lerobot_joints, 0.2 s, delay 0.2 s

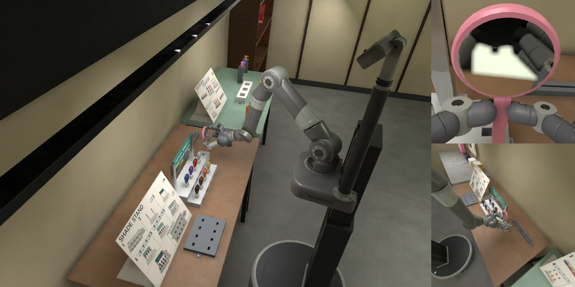R joints 17 46 -2 120 -6 -61 107, 721 -145 1014, 90 0 -43, 5 -99 10, 9, tips 0 -19 158, 30 94 176, 0 13 160, -30 94 177. Torso joints 883. Base. Camera 76 1270 2100, 31 -75 -58, -92 -40 3
{"j1.pos": 17.3, "j2.pos": 46.4, "j3.pos": -2.4, "j4.pos": 120.2, "j5.pos": -6.0, "j6.pos": -61.3, "j7.pos": 107.3, "grip.pos": 6, "thumb_x.pos": 0.0, "thumb_y.pos": -18.5, "thumb_z.pos": 157.8, "index_x.pos": 30.3, "index_y.pos": 94.3, "index_z.pos": 176.4, "middle_x.pos": 0.0, "middle_y.pos": 13.4, "middle_z.pos": 159.9, "ring_x.pos": -30.3, "ring_y.pos": 94.2, "ring_z.pos": 176.6, "t1.pos": 883.3, "forward.pos": 0.0, "left.pos": 0.0, "turn_left.pos": 0.0}

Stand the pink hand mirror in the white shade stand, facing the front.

{"j1.pos": 18.0, "j2.pos": 50.0, "j3.pos": -0.8, "j4.pos": 117.8, "j5.pos": -5.0, "j6.pos": -64.6, "j7.pos": 110.7, "grip.pos": 0, "thumb_x.pos": 0.0, "thumb_y.pos": -1.0, "thumb_z.pos": 146.7, "index_x.pos": 30.3, "index_y.pos": 94.4, "index_z.pos": 176.3, "middle_x.pos": 0.0, "middle_y.pos": -13.0, "middle_z.pos": 142.5, "ring_x.pos": -30.3, "ring_y.pos": 94.2, "ring_z.pos": 175.9, "t1.pos": 883.2, "forward.pos": -0.1, "left.pos": 0.0, "turn_left.pos": 0.0}
